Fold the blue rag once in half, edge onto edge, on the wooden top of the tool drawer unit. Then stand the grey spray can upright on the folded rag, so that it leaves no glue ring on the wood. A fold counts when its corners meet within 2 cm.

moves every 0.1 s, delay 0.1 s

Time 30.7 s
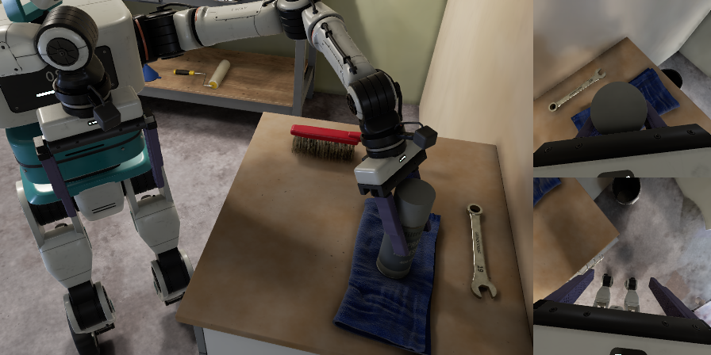C543 R441634380500600500411500454128e367580376 L564660378535588466430500428062e518599472

hold
hold
L500498500
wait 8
L500500500500500500538
hold
hold
hold
hold
hold
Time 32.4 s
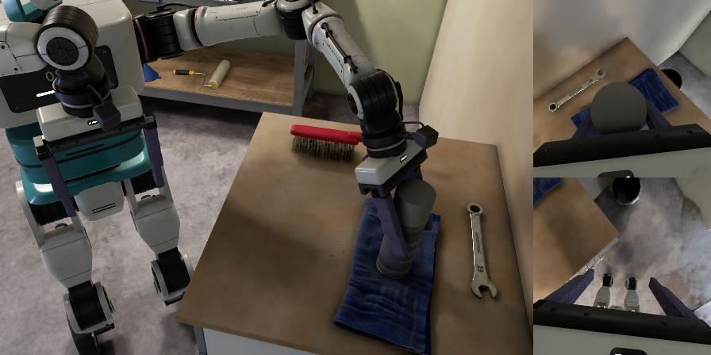C543 R441634380500600500411500454128e367580376 L564659378535588466430500428092e518599472

hold
hold
L499498501
L495491504
L491481508
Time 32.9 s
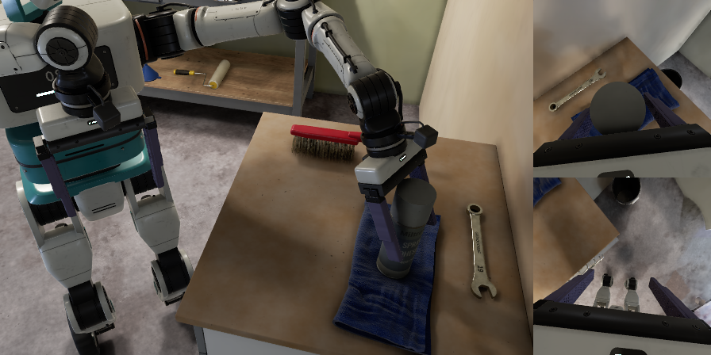C543 R441634380500600500411500454128e367580376 L564659378535588466430500428100e518598473

L487470512
L485463515
L484459516500500500500e497484517
L484459516e496484515
L484461515e496486513
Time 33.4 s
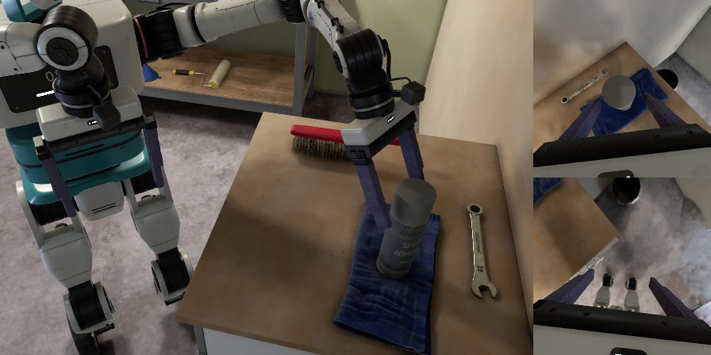C543 R441634380500600500411500454128e367580376 L557643384535587466430500428100e518593480

L485465513
L489474510
L494485507
L498494503
hold
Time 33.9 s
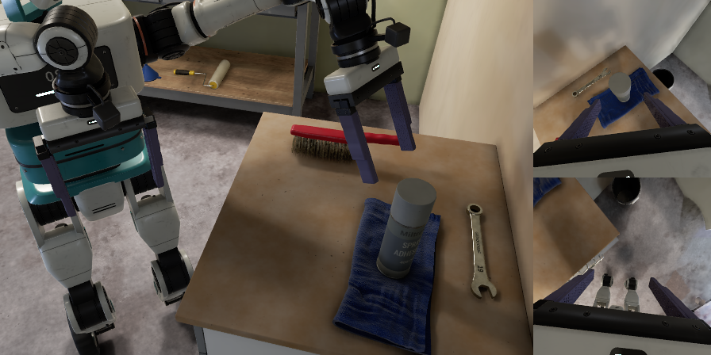C543 R441634380500600500411500454128e367580376 L551627391535587466431500428100e516588485

hold
hold
L500500500
hold
hold
L500501499
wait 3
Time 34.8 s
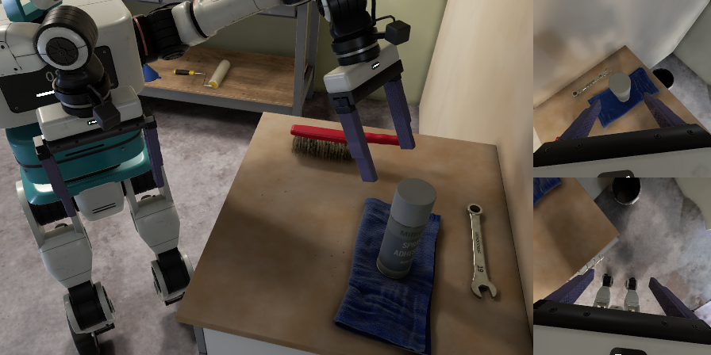C543 R441634380500600500411500454128e367580376 L551626391535587466431500428100e516587485

L510499507501499501460
L522499515502498501460
L534499522503497502460
L542500527504497503500e501501499
L545504529505496504460e500500494
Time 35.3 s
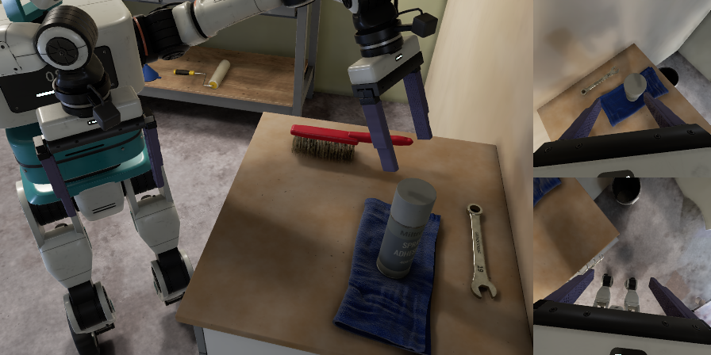C543 R441634380500600500411500454128e367580376 L564626400533590471433501426077e517589486

L544510527505496504460e500503489
L537525519504497503460
L529538511503498503460
L519548504502498502474
L512552498502499502500
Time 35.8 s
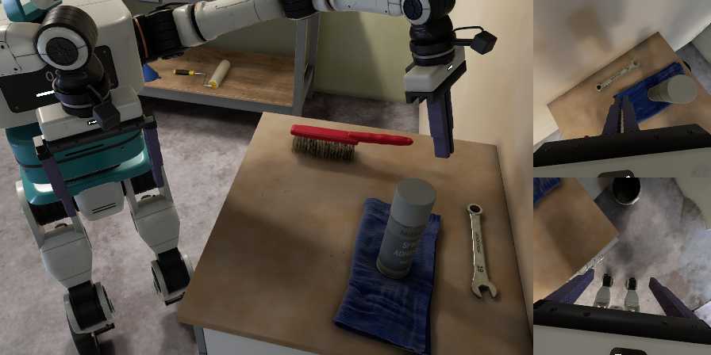C543 R441634380500600500411500454128e367580376 L581639408527594479437501423000e518593481

L508553496502499502500e504518491
L507553495501499502500e504518490
L507552495501500503500e502520486
L506548495501500503500
L505537496
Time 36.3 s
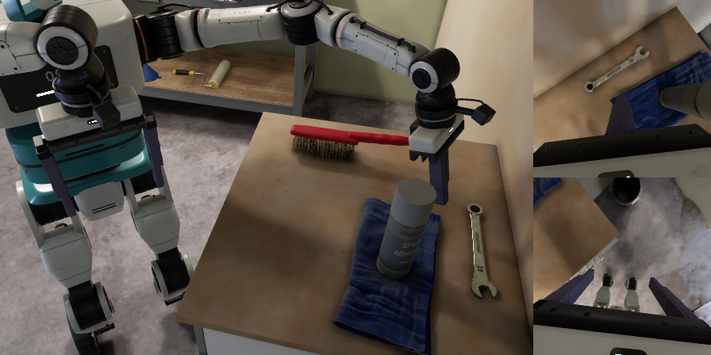C543 R441634380500600500411500454128e367580376 L586670406522596482437500422000e520606473

L503523498
L502510499500500500500
hold
hold
hold
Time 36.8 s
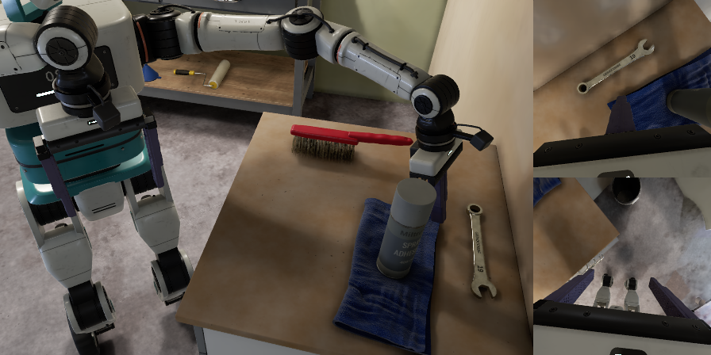C543 R441634380500600500411500454128e367580376 L587676405522596483437500422000e520609471

L500500501
hold
L499504500
L499512499
L499516501500500501500
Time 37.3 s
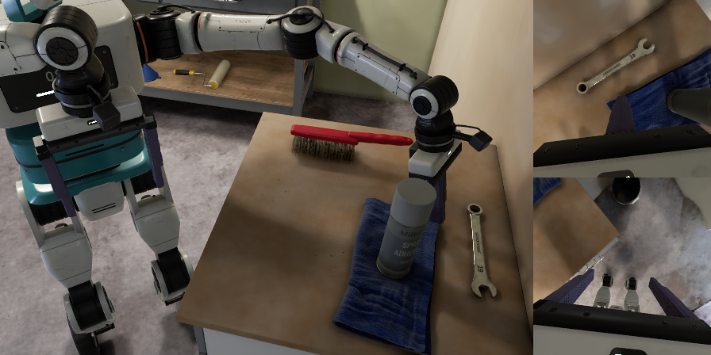C543 R441634380500600500411500454128e367580376 L587679405522596483438500422000e520610471

L501513503
L503507505
L505503506
L506501508
L506501509
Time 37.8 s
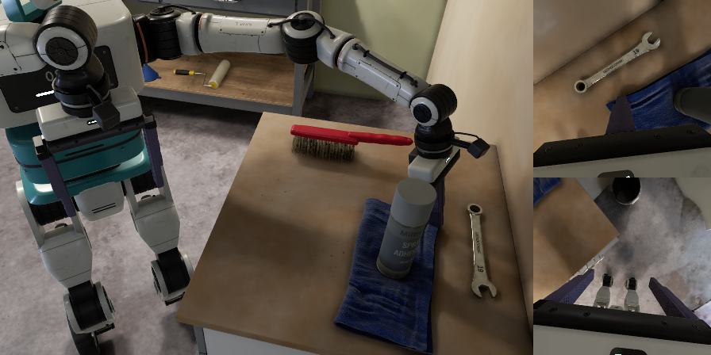C543 R441634380500600500411500454128e367580376 L588682408521596482437499422000e520612472

L505500507
hold
hold
hold
L503501503
L506501507
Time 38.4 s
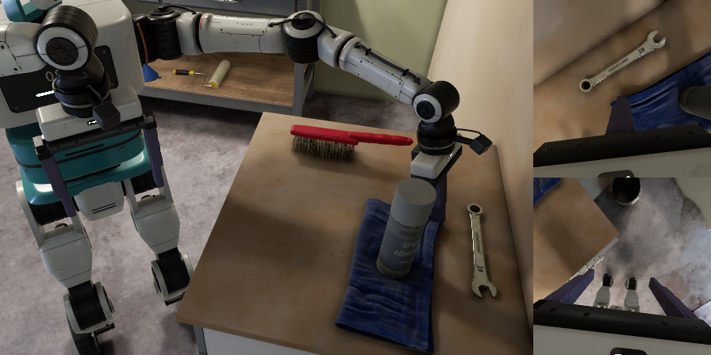C543 R441634380500600500411500454128e367580376 L590682410521596482437500422000e521612473

L508501509501500499500
L508502508
L504502504
hold
L501495501
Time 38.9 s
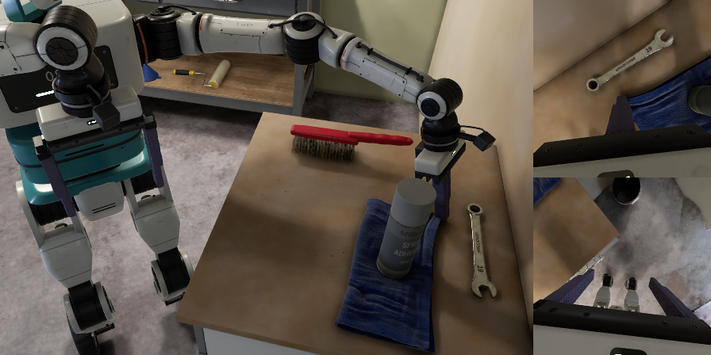C543 R441634380500600500411500454128e367580376 L592683413522596483437500422000e521613473

L501488501
L500481499
L500478498
L500480499
L500485500
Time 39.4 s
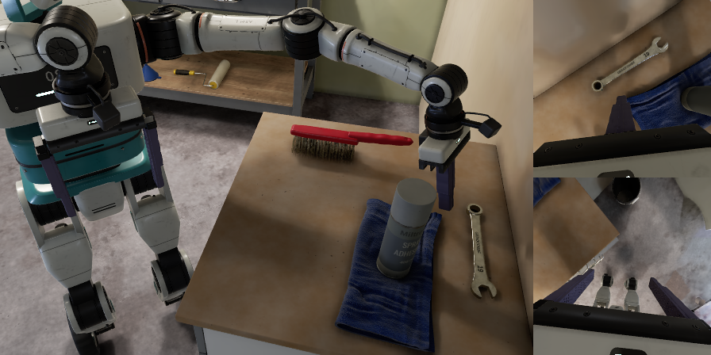C543 R441634380500600500411500454128e367580376 L593673413522596483437501422000e520610473

L500492500
hold
hold
hold
L497491504499500500540e501490512
L492481509499500499540
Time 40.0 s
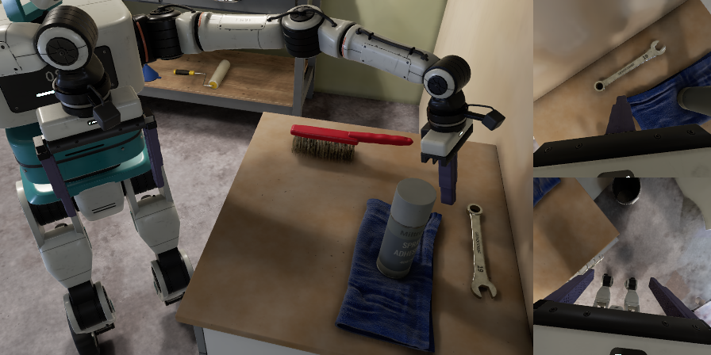C543 R441634380500600500411500454128e367580376 L593671413522596483437501422000e520609472

L486473516498500498540
L479470519498500497540
L472473522497500497540
L467478522497500496540
L466482522498500496540
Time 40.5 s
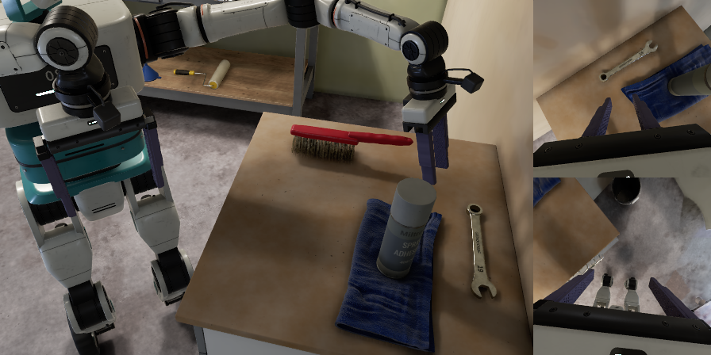C543 R441634380500600500411500454128e367580376 L582657422527594479438501422067e521604501

L468484521498500497523
L475488516498500498500
L483493511499500499500
L491497506
hold
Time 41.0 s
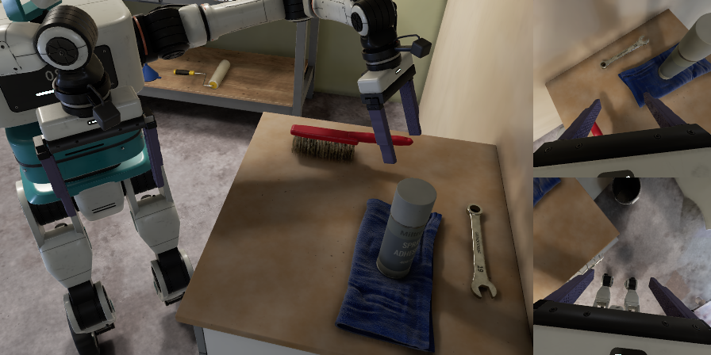C543 R441634380500600500411500454128e367580376 L569650431533591475438501422100e519610514

hold
hold
hold
hold
hold
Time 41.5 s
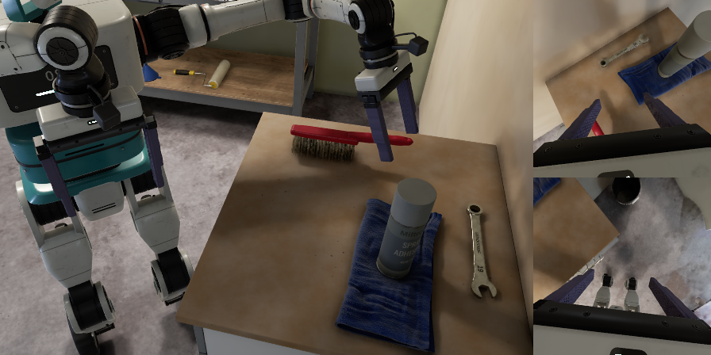C543 R441634380500600500411500454128e367580376 L568650431532591476438501422100e519610514

hold
hold
hold
hold
hold
